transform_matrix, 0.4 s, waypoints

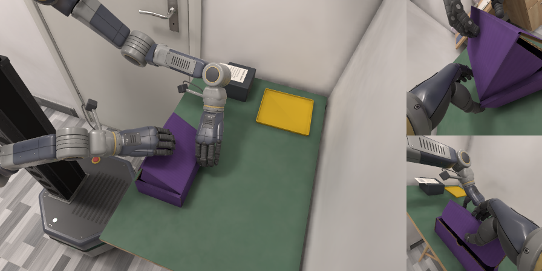R 478 3 952, 20 46 -87, 84 37 39, 48, tips 16 14 125, 21 78 125, 4 77 126, -12 79 121, -27 81 109. L 603 67 877, 16 -8 -98, -3 100 -8, 75, tips 14 -1 124, 21 -92 126, 4 -92 125, -13 -92 121, -27 -92 108. Base. Camera 732 -381 1605, -18 56 -81, 94 33 2
right matrix: -0.498 0.844 0.201 0.478 0.809 0.369 0.457 0.003 0.311 0.390 -0.867 0.952; gripper: 0.048; thumb: 0.016 0.014 0.125; index: 0.021 0.078 0.125; middle: 0.004 0.077 0.126; ring: -0.012 0.079 0.121; little: -0.027 0.081 0.109
left matrix: -0.986 -0.034 0.160 0.603 -0.047 0.996 -0.078 0.067 -0.157 -0.085 -0.984 0.877; gripper: 0.075; thumb: 0.014 -0.001 0.124; index: 0.021 -0.092 0.126; middle: 0.004 -0.092 0.125; ring: -0.013 -0.092 0.121; little: -0.027 -0.092 0.108
base: 0.000 0.000 0.000

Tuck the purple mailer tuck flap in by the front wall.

right matrix: -0.471 0.873 0.129 0.495 0.812 0.372 0.449 0.003 0.344 0.316 -0.884 0.942; thumb: 0.015 0.015 0.124; middle: 0.004 0.078 0.125; little: -0.027 0.080 0.109
left matrix: -0.986 -0.036 0.160 0.603 -0.049 0.996 -0.079 0.067 -0.157 -0.086 -0.984 0.877; thumb: 0.015 -0.002 0.124; index: 0.021 -0.092 0.125; middle: 0.004 -0.091 0.125; little: -0.028 -0.094 0.107
